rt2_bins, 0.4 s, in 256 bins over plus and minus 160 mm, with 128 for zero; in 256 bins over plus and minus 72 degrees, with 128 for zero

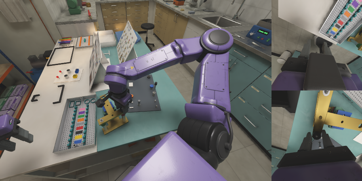R 371 -181 141, 0 0 -100, 98 22 0, 36. L 454 187 201, 0 0 -100, -16 -99 0, 42. Base. Head -40 49. Camera 110 -50 601, 51 -42 -75, -64 -77 0

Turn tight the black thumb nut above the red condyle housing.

0 128 128 128 128 128 128 214 128 128 128 128 128 128 142 128 128 128 128 128
